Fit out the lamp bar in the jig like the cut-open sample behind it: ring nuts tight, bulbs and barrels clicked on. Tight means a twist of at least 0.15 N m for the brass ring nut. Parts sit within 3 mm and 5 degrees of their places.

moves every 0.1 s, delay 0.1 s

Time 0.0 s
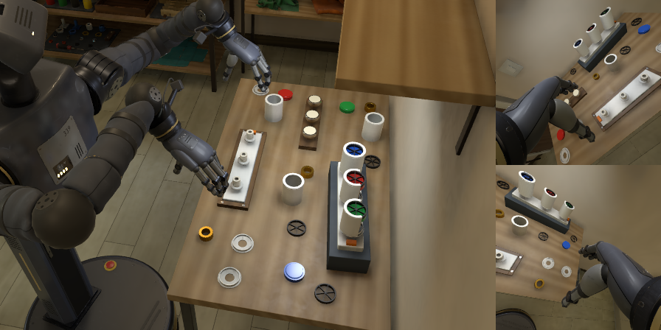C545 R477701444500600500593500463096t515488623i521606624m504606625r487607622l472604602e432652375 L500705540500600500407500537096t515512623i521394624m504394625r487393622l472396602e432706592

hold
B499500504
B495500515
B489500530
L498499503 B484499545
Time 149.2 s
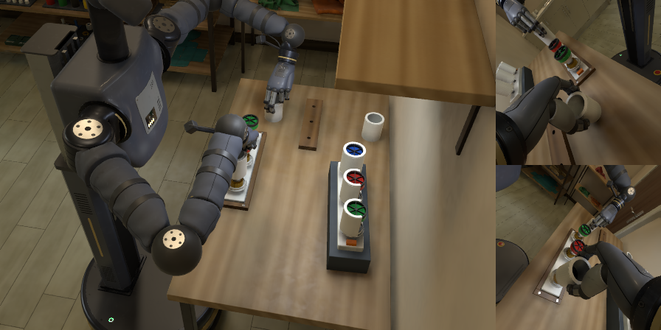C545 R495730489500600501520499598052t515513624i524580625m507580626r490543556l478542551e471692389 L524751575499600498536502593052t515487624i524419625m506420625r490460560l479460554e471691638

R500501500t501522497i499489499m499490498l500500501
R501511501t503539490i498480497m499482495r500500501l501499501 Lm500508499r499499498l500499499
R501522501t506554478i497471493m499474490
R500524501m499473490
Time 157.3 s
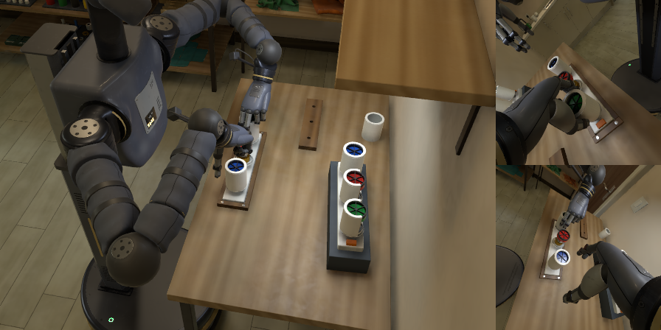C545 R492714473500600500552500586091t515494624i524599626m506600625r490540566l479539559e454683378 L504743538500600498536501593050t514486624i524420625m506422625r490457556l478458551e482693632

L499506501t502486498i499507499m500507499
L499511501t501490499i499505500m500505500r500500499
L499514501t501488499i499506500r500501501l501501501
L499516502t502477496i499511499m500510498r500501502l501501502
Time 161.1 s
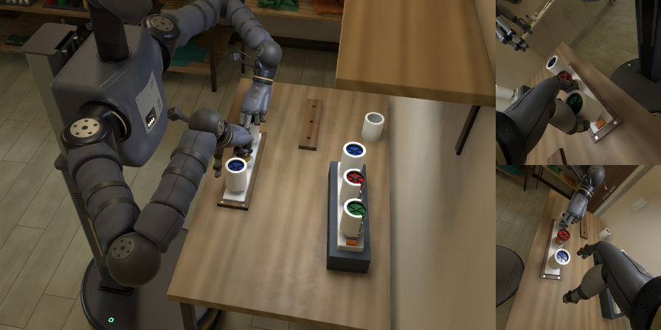C545 R492714473500600500552500586091t515494624i524599626m506600626r490540566l479539559e454683378 L504744539500600499536501593057t514490625i524417626m506419625r490457556l478459551e482694632

L504472501500496500500t500504500r500501503l501501503e499488502
L509475501500493500500r500502506l501502506
L520483503500490500500r500501503l501501504
L532491504500487500500i500499500m500499500l500500503
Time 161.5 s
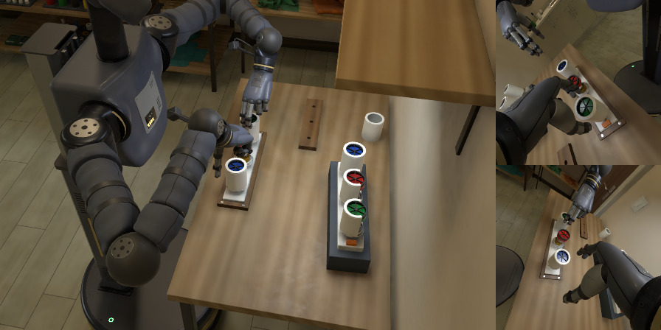C545 R492714473500600500552500586091t515494624i524599626m506600625r490540566l479539559e454683378 L506733539500600498531501595067t515494625i524413626m506413625r490458560l478460554e482690632

L544498505500484501500r500500502l500500502
L551502506500482500500
L554505507500481500500r500500502
L555505508500481500500r500500502l501500501
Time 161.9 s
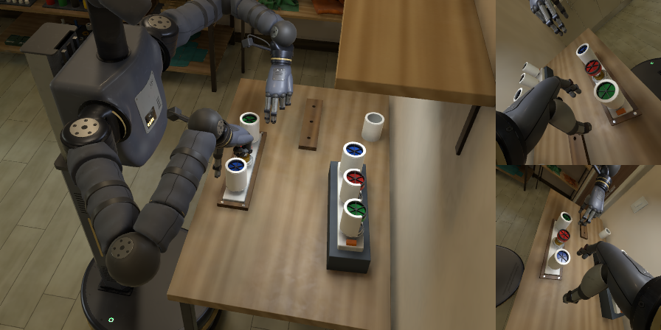C545 R492715473500600500552500586091t515494624i524599626m506600625r490540566l479539559e454683378 L523731541500600498509502600068t515495625i524412626m506412625r490459563l478460558e484690631

L555504507500481499500r500500502e514499490
L555504507500481499500
L555504507500481499500r500501501l500501501
L555504507500481499500r500501501
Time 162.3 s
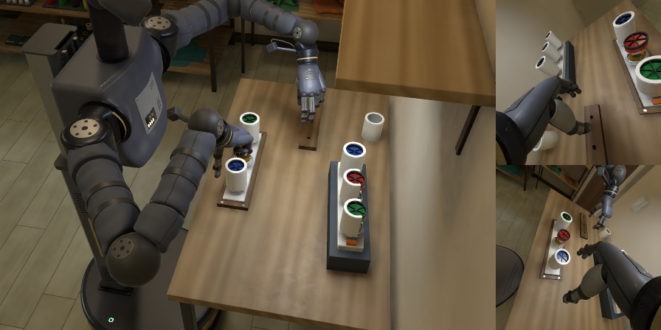C545 R492715473500600500552500586091t515494624i524599626m506600625r490540566l479539559e454683378 L547733545500600498480502598068t515495625i524412626m506412625r490459565l479460559e490691626

L555505507500481499500
L556504507500481499500
L556504506501481499500
L555504506501480499500e520498476
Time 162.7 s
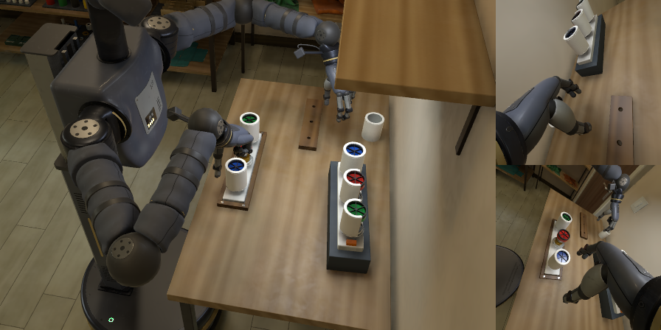C545 R492714473500600500552500586091t515494624i524599626m506600625r490540566l479539559e454683378 L570735548500600498454502589068t515495625i524412626m506412625r490460566l478461560e498692619

L554505506500481499500e521498473
L551504507500482499500e521498471
L541503506500486499500e518497474
L528502503501490499500e513497480
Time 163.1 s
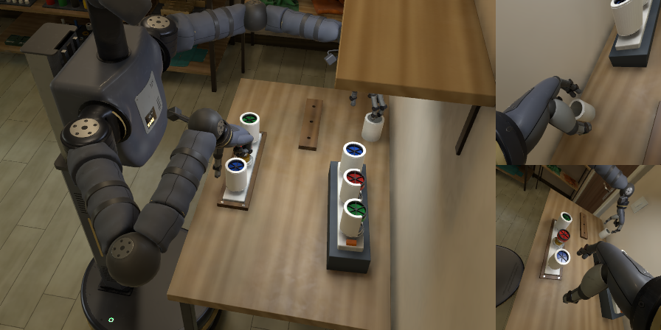C545 R492715473500600500552500586091t515494624i524599626m506600625r490540566l479539559e454683378 L593737551500600498431502573068t515495625i524412626m506412625r490460566l478461560e508692607

L514501501501494499500e507500489
hold
L500500501
hold
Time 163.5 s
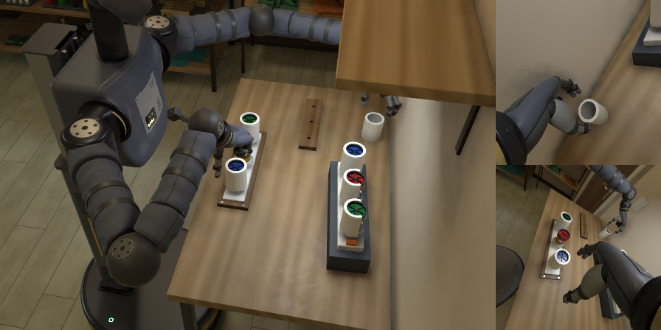C545 R492715473500600500552500586091t515494624i524599626m506600625r490540566l479539559e454683378 L601737552501600499425501566068t515495625i524412626m506412625r490460566l478461560e511692602

L500502500
L501511500
L501521500
L500527501500501500500
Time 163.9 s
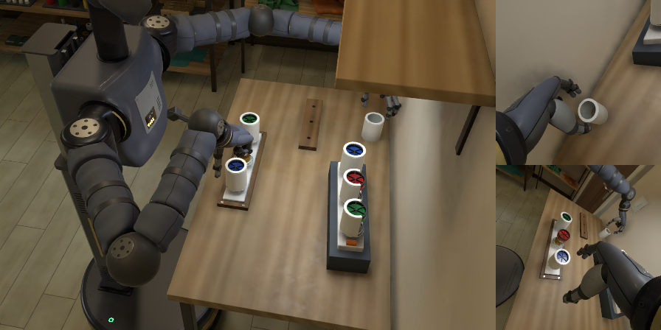C545 R492714473500600500552500586091t515494624i524599626m506600625r490540566l479539559e454683378 L601739552502600499425502566068t515495625i524412626m506412625r490460566l478461560e511692602

L500527500
L499521500
L499512500t500497500i500503500m500504500
L500505500t500489500i500511500m500512500
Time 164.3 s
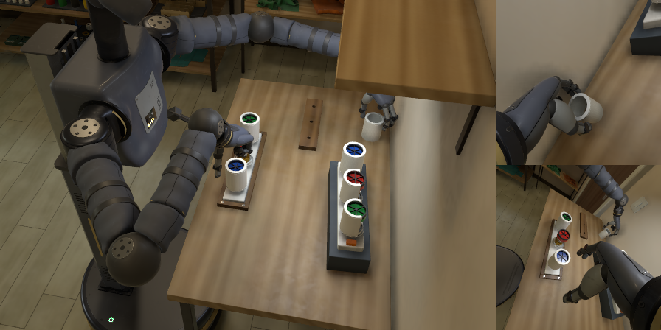C545 R492715473500600500552500586091t515494624i524599626m506600626r490540566l479539559e454683378 L601750552501600499425502566068t515495625i524412626m506412625r490460566l478461560e511698601

L500502500
Lt500491500i500505500m501505500
Lt500496499m500502499
Lt501484498i499508499m500508498r500499498l501499498
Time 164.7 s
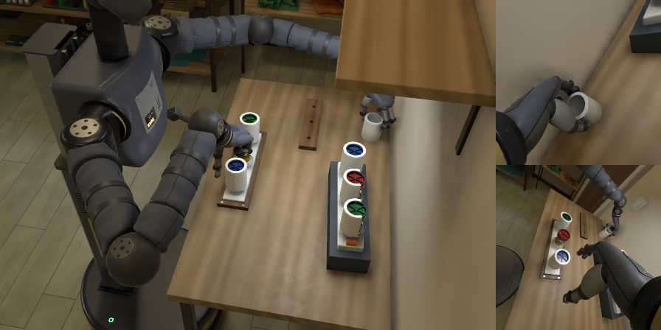C545 R492715473500600500552500586091t515494624i524599626m506600625r490540566l479539559e454683378 L601751552502600499425502566054t515489625i524419626m506420626r490460566l478461560e511698601

L500499500t502472495i498514498m500514496r500500497
L499491500t503469493i498516497m500515496l501499497
L496483499500502500500t503467493i498518497m500517496r500500497
L490482497500504500500r500500497l500500498
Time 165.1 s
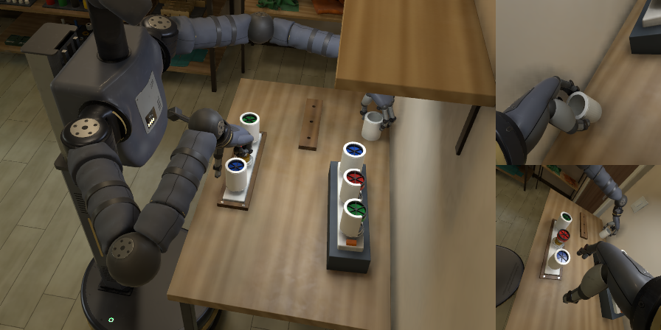C545 R492715473500600500552500586091t515494624i524599626m506600625r490540566l479539559e454683378 L601749552501600499425502567051t515487624i524420625m506421625r490460563l479460557e511698601

L483485494500507500500r500500497l500500498
L472487490500511500500t502467492r500500497l500500498e491493517
L463485486499515500500e489493520
L455484484499518500500i499517497r500499497l500499498e487495521
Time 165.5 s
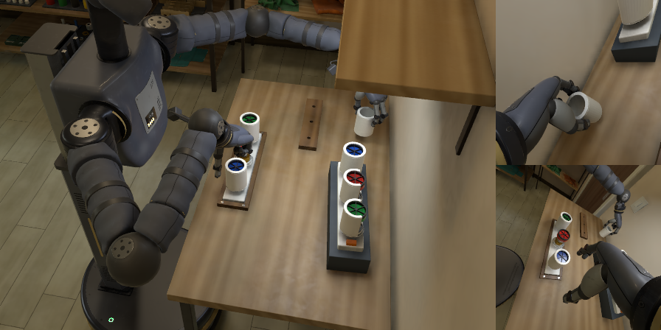C545 R492715473500600500552500586091t515494624i524599626m506600625r490540566l479539559e454683378 L592743549502600499435502576051t515487625i524421625m506422625r490460560l479460555e508695606

L451483483500519500500e487496519
L451483482500519500500e488496516
L451484482500520501500r499499499l500499498e490495513
L451484482500520501500
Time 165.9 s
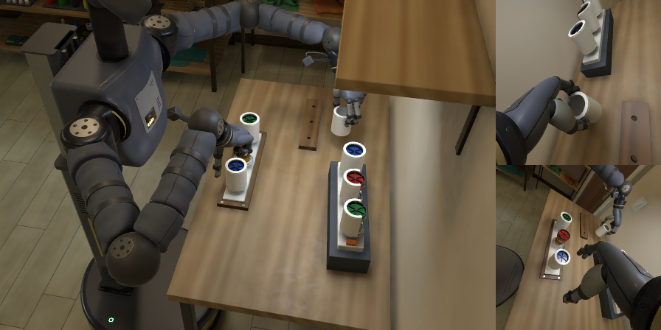C545 R492714473500600500552500586091t515494624i524599626m506600625r490540566l479539559e454683378 L571736541502600498458502591051t515487625i525421626m506422625r490459557l478459553e502693614

L451483482500520501500
L451483482500519501500t503467492r500499499
L450483482500519501500
L450483482500520501500
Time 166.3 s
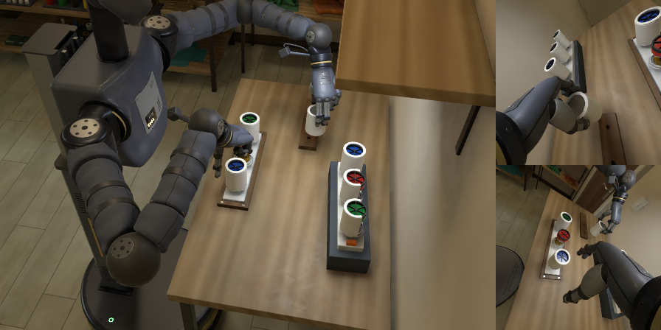C545 R492714473500600500552500586091t515494624i524599626m506600625r490540566l479539559e454683378 L551729534501600499485502599051t515487625i525421626m506422625r490458556l478458551e499691618

L451483482500520501500
L452483482499519501500e503494497
L451483481499519501500e505492495
L451483482500519501500
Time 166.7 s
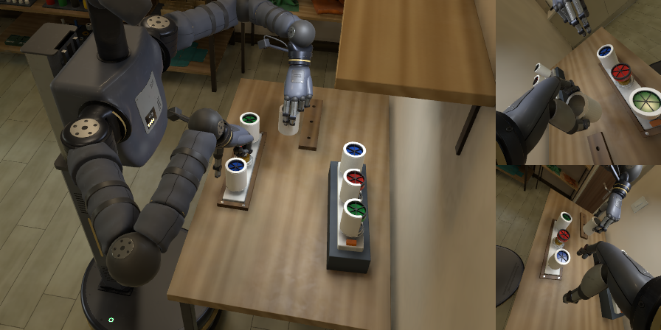C545 R492715473500600500552500586091t515494624i524599626m506600626r490540566l479539559e454683378 L530722526500600498513502599051t515487625i525421626m506422625r490458556l478458551e499690619

L451483482500520501500
L452484482500519501500
L455485483500518500500
L464487487500514500500
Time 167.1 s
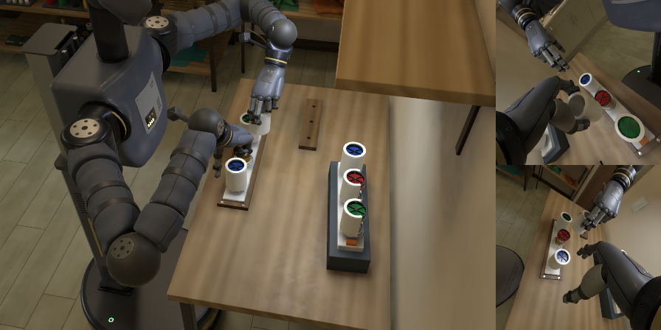C545 R492714473500600500552500586091t515494624i524599626m506600625r490540566l479539559e454683378 L509715518500600498541502591051t515487625i525421626m506422625r490458556l478458551e503688614

L474491491500510501500
L487495496500505501500
L495498499
L500500500
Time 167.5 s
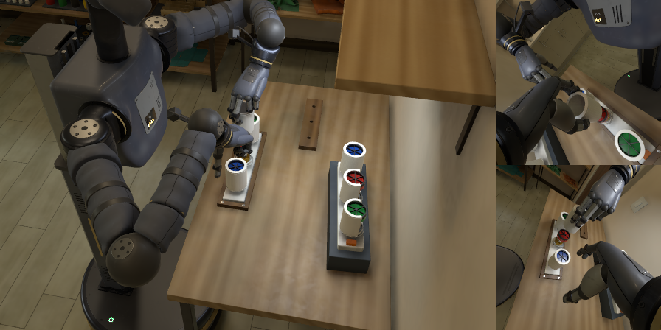C545 R492715473500600500552500586091t515494624i524599626m506600625r490540566l479539559e454683378 L500712515499600499552501586051t515487625i525421626m506422625r490458556l478458551e507686610

hold
hold
hold
L498512496503500497500t504472494i498515498m499514496r500499499e503498496
L496524492506500494500t504476495i498513498m499513497e507498489
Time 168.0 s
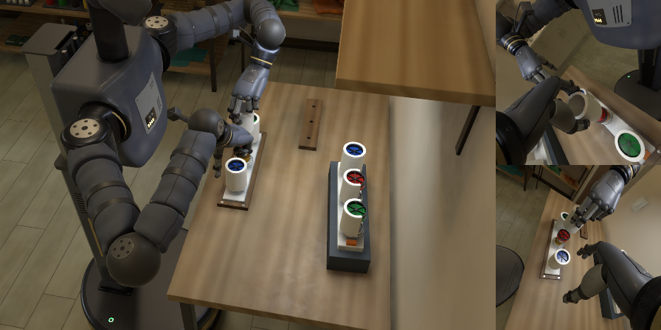C545 R492714473500600500552500586091t515494624i524599626m506600626r490540566l479539559e454683378 L500712515499600499552501586051t515487625i525421626m506422625r490458556l478458551e507687610

L496526492507501494500t503478496i498511498m499511497
L497521495505501496500t501480497m500510498
L499515499503500498500t500481497i499510499m500509498
L500509501t500482497
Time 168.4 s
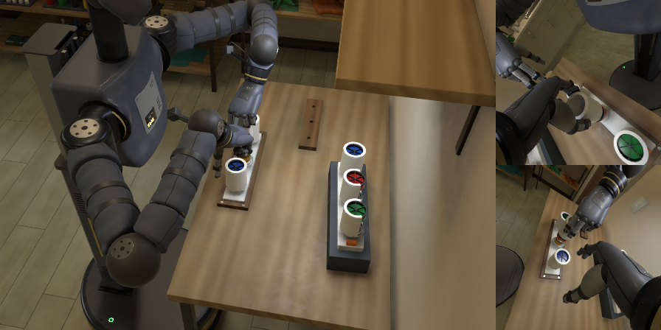C545 R492715472500600500552500586091t515494624i524599626m506600626r490540566l479539559e454683378 L499723512507599508552490585051t517488624i524420625m506422625r490457556l478458551e510687605

L501504503t499482498i500509499m500508498
L502501504499500500500t499483498
L503501504496500502500
L503503505494500504500t500483498i499508499
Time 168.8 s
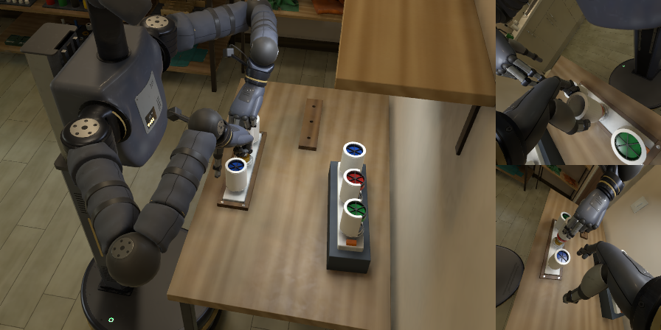C545 R492715473500600500552500586091t515494624i524599626m506600625r490540566l479539559e454683378 L499724513506600507552491585052t515488624i524421625m506422625r490457556l478458551e509688606

L503505505493500505500
L502506503494500504500t501484498
L501509501
L499510500
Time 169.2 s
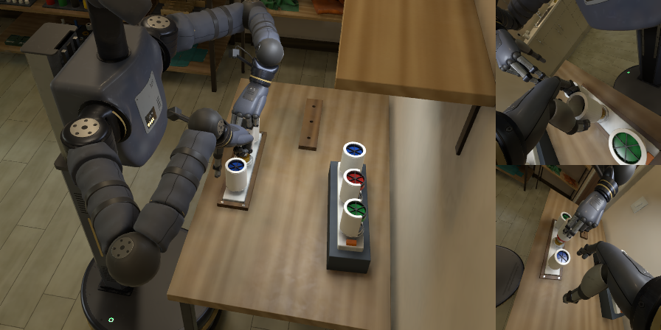C545 R492714473500600500552500586091t515494624i524599626m506600626r490540566l479539559e454683378 L500727515500600498552502585052t515488624i524421625m506422625r490457556l478458551e505692611

L499509500500500500500m500507498
hold
hold
hold
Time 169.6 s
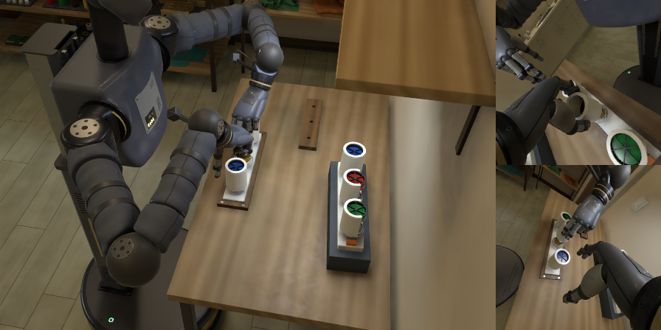C545 R492715473500600500552500586091t515494624i524599626m506600625r490540566l479539559e454683378 L500730515500600498552502585052t515489624i524421625m505422625r490457556l478458551e504694612

hold
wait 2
L500512499t502469494i499514498m500513497r500500501l501500501
L500523498t504452484i498523495m500521493r500501502
L500525499t505445478i497527493m500525491r500500501
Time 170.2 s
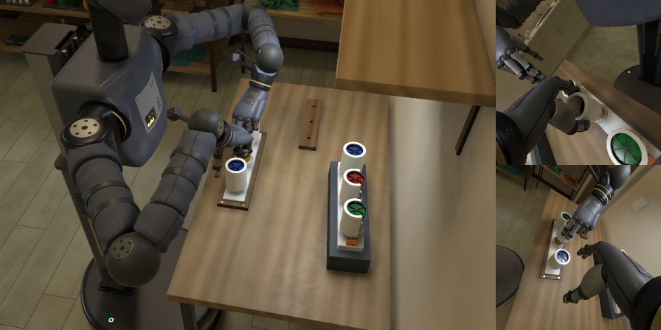C545 R492714473500600500552500586091t515494624i524599626m506600626r490540566l479539559e454683378 L500731514501600498552502585051t515488624i524421625m505423625r490457556l478458551e504695612

L500520500t505445478i497529493m500527491
L500515500r500499499l500500499e498504502
L499513500t505452483i497526494m500524492e499502501
L500515501t504459488i497522496m499521494r500500499
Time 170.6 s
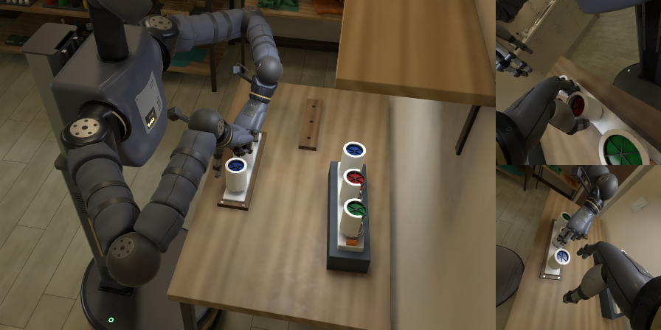C545 R492714473500600500552500586091t515494624i524599626m506600625r490540566l479539559e454683378 L500740514500600497552502585050t514486624i525421625m506422625r490457557l479458552e503698612

L501519501t504468492i497518497m499518495r499500498l500499499
L500521501t504476496i498514498m500513497r499499498
L500522502t503485498i498509499m501509498
L499518502t502488499i499507499m501506499
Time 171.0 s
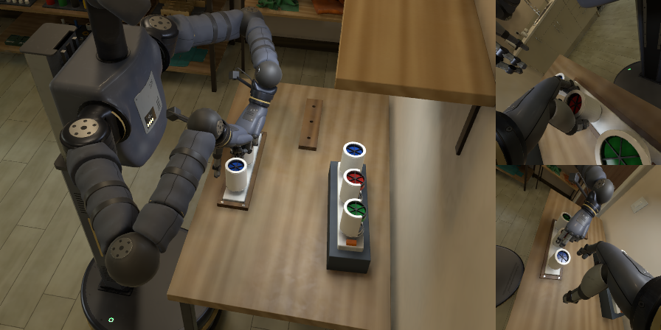C545 R492714473500600500552500586091t515494624i524599626m506600625r490540566l479539559e454683378 L500744514501600497552502585050t513487624i524421625m505423625r490457555l478458550e503700612

L499514503t501485498i499508499m500507499r500501501
L498506504t502475496i498513498m499511498r500501502l501501501
L497497504t503459489i498521496m499518495r500501503l501501502
L497493503t506446479i497529492m499526490
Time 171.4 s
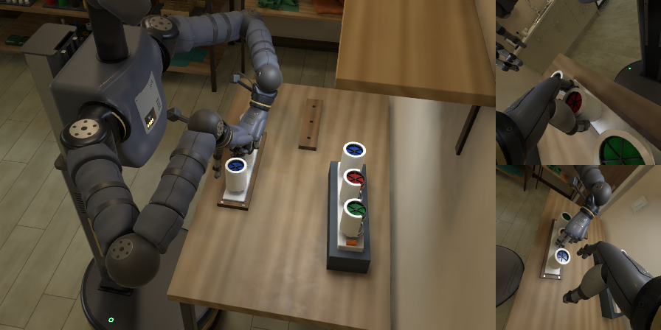C545 R492715472500600501552500586091t515494624i524599626m506600625r490540566l479539559e454683378 L501746513501600497552502586050t515488624i524421625m506424625r490457555l478458550e503701612

L497491503i497531492r500500501
L498491502t506449480i497530492r500500499l500500499
Lt505455484i497526494m501521492
Lt504463489i497522495m501518494r500499498
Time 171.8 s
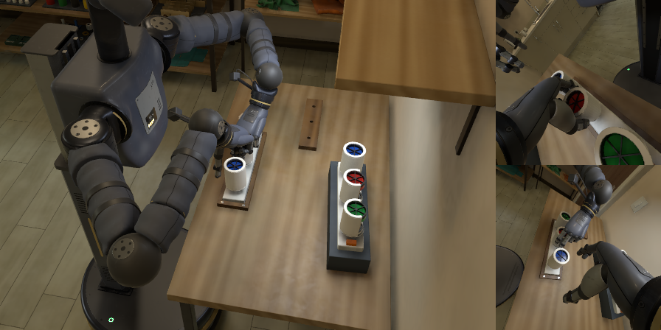C545 R492715473500600500552500586091t515494624i524599626m506600625r490540566l479539559e454683378 L500745514500600498552502586048t514485624i525420625m505425625r490457557l478458552e503700612

Lt503471493i497518497m501514496l500499499
Lt501481497i498512499m501509498
L499496501t500493500i499504500m500503500r500501500l501500500
L499497501t500501500i500499500m499500500r500501501l500501501
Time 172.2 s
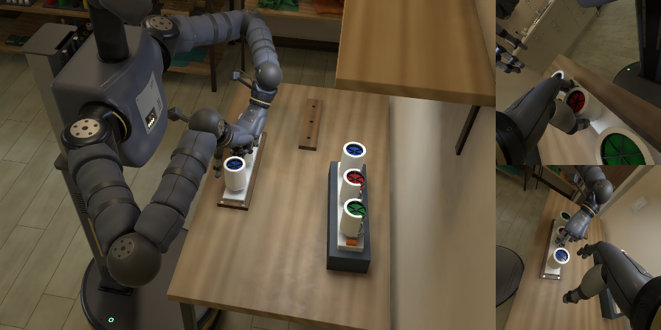C545 R492714473500600500552500586091t515494624i524599626m506600625r490540566l479539559e454683378 L500744514500600498552502586050t515486624i525420626m505424625r490457555l478458550e503700612

L499497501t500502500i500499500m500499500
L499494501t501502499i501497499m500497499
L499485501500498500500t501503499i501496499m500497499
L500474501500496500500t501510499i500490500m501489499r500500503l501502502
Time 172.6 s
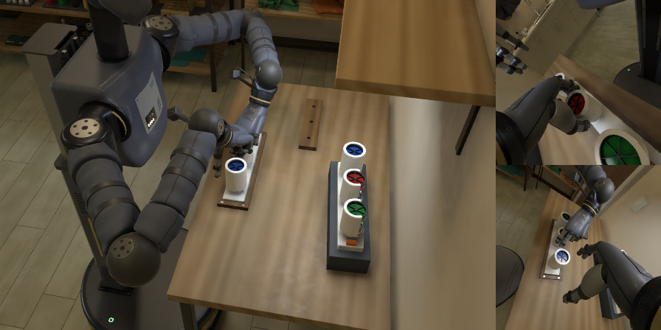C545 R492714473500600500552500586091t515494624i524599626m506600625r490540566l479539559e454683378 L500742514500600498552502586056t515489624i526417625m505421625r490458556l477459551e503700612

L500467503501491500500t500507500i499494500r500501504l501501503
L501466507501486501500t500503500i498499500m501495500r500500505l501501506e494479512
L502471513500482501500t500498501r500501504l501501504
L503477517500481500500t500503500i499496500m501496500r500500503l500500502
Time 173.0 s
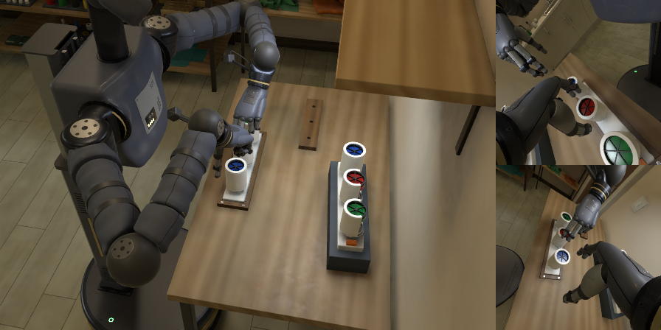C545 R492715472500600500552500586091t515494624i524599626m506600625r490540566l479539559e454683378 L501729516500600498537501593069t515496624i524411625m506412625r490458561l478460556e502693615

L503481518501481500500t500510500i500489500m501489500r500500502l500500502
L504482518501481501500t500510500r500500502
L504483518501481501500i500494500m500493500r500500502
L504484519501482500500l501500501
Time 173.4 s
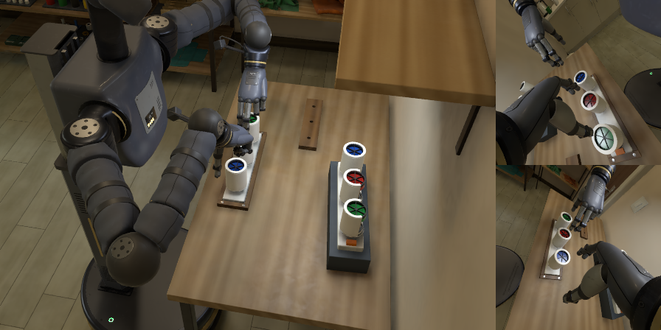C545 R492715473500600500552500586091t515494624i524599626m506600625r490540566l479539559e454683378 L502721524500600499509501600088t515505624i524402625m507402625r490458564l478460558e494688624

L504485518500483500500r500501501l501500501
L503487515500485500500r500501501
L502492509500491500500
Lr500501501
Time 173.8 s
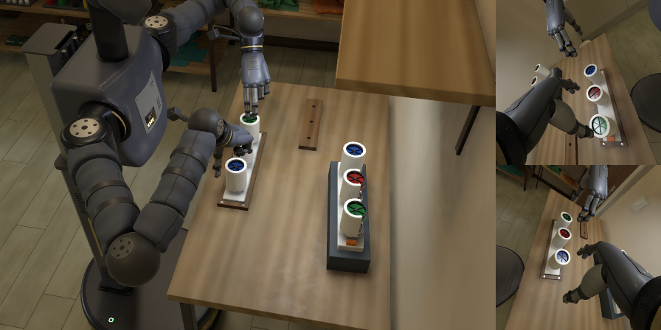C545 R492714473500600500552500586091t515494624i524599626m506600625r490540566l479539559e454683378 L503715531500600499486501599090t515506624i524401625m506401625r490459565l479461559e485684631

hold
L500500499
L499500499t500495500i500504500m500505500
L498502495t500488500i500512500m500513500
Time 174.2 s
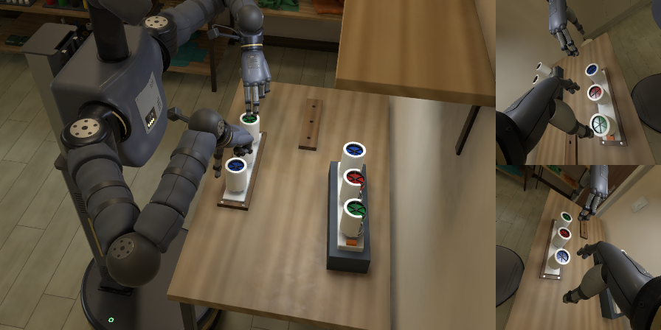C545 R492715473500600500552500586091t515494624i524599626m506600625r490540566l479539559e454683378 L503714531500600499485501599090t515506624i524401625m506401625r490460566l479461559e484684631

L497504489t500488500
L496506485501499500500t500489500i500511500m500512500
L496507483t500488500i500512500m500512500
L496508484t500488500i500512500m500512500
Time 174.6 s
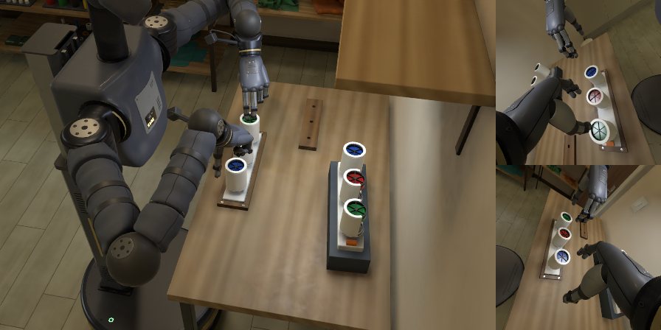C545 R492715473500600500552500586091t515494624i524599626m506600626r490540566l479539559e454683378 L502716526500600500484500599062t515492624i524415626m506416625r490460566l479461559e488684628

L495509485t500490500i500511500m500510500
L495509487499499500500t500497500i500506500m500505500
L496510488t500498500i500504500m500503500e509501491
L497511489500499500500t500497500
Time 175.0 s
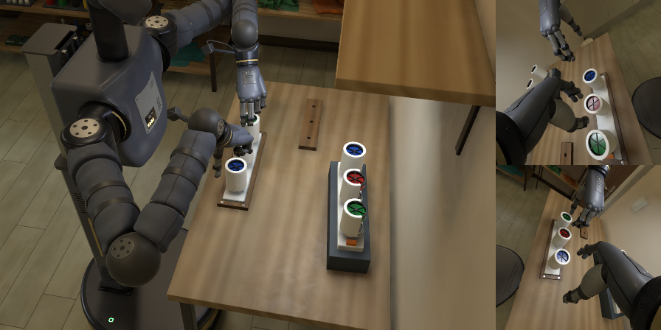C545 R492714473500600500552500586091t515494624i524599626m506600625r490540566l479539559e454683378 L500720520500600500483500599040t515482625i524427626m506427625r490460566l479461559e494686623

L498511490t500494499i499504499m500503499
L498511493t501480495i499510497m500510497r500500498l500500498
L498511495500499500500t500499500i500499500m500500501r500499500l500501500
L498510496m500497501r500500501
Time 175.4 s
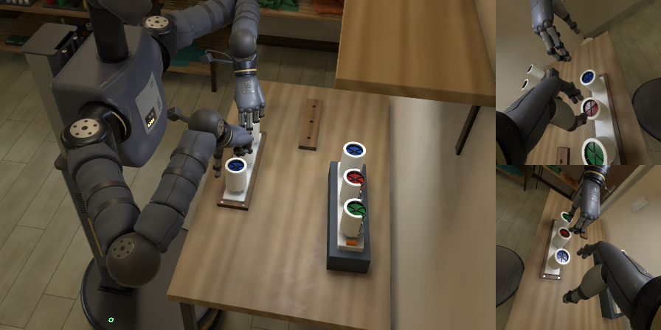C545 R492715473500600500552500586091t515494624i524599626m506600625r490540566l479539559e454683378 L500725517500600500482500598021t515470622i523434624m506433623r490460565l479461558e498687620

L499509497r500500501l500500501
L500509498
L500508498
L500505499
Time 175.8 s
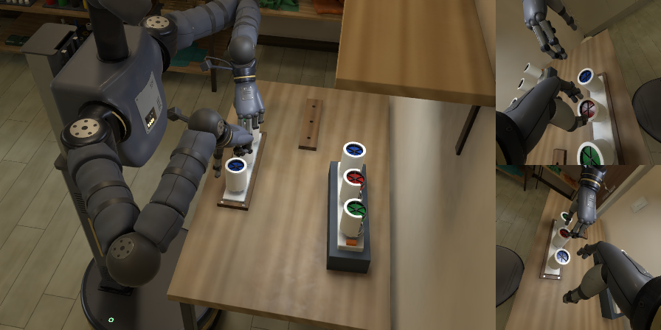C545 R492714473500600500552500586091t515494624i524599626m506600625r490540566l479539559e454683378 L499729515500600500482500598034t515478624i524428625m506428625r490460566l478461559e499689619

L500503499
hold
hold
hold
L500504501
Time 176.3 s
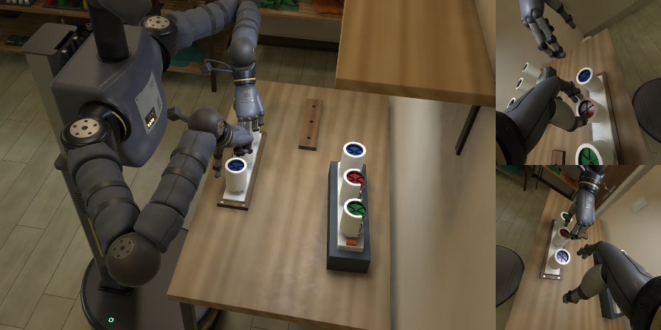C545 R492715473500600500552500586091t515494624i524599626m506600625r490540566l479539559e454683378 L499730515500600500482500598035t515478624i524428625m506428625r490460566l478461559e499690618

L499509502
L499510502
L500508501
L500506500
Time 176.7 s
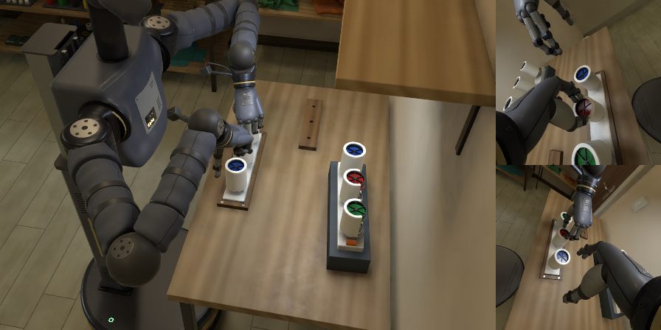C545 R492714473500600500552500586091t515494624i524599626m506600625r490540566l479539559e454683378 L499733515500600500482500598034t515478624i524428625m506428625r490460566l478461559e498692619

L500508500
L500509501
L500511502m500500501
hold
hold
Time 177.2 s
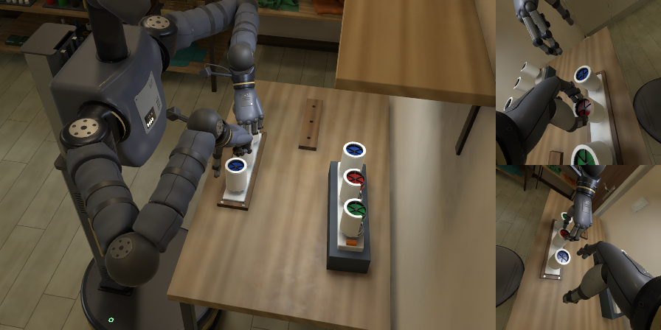C545 R492714473500600500552500586091t515494624i524599626m506600625r490540566l479539559e454683378 L499734515501600499482501598035t515478624i524428625m506428625r490460566l478461559e498692619

hold
L500504502
L500497502i500500501
L500487502m500500501
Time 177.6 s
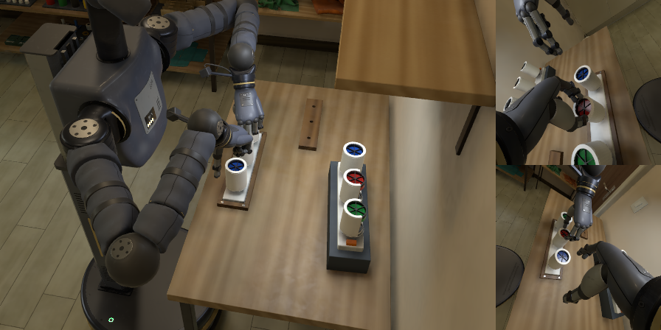C545 R492715473500600500552500586091t515494624i524599626m506600625r490540566l479539559e454683378 L499734515500600500482500598035t515478624i524428625m506428625r490460566l478461559e498692619

L500477504t500505500i500496500m500496500
L502472509t500513500i500488500m500487500
L504472515t500521500i500480499m500480499e488483513
L506475521t500523500i500477500m500477500
